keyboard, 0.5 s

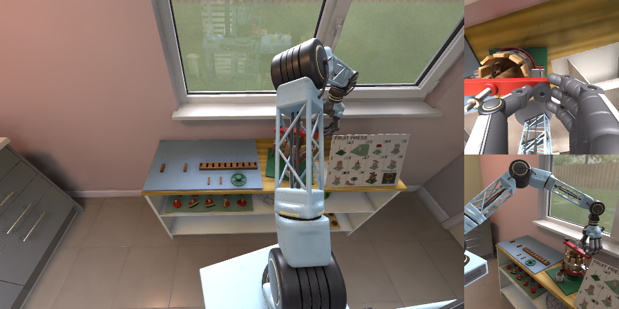R 478 639 792, 0 100 -1, 96 0 -28, 30, tips 0 -27 176, 30 19 176, 0 27 179, -30 20 177. Camera 919, 0 72 69, 100 0 0

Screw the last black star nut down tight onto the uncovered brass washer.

> a1 e26 x17 thumb 0 32 -19 index 0 -19 -7 middle 0 -21 -8 ring 0 -19 -7
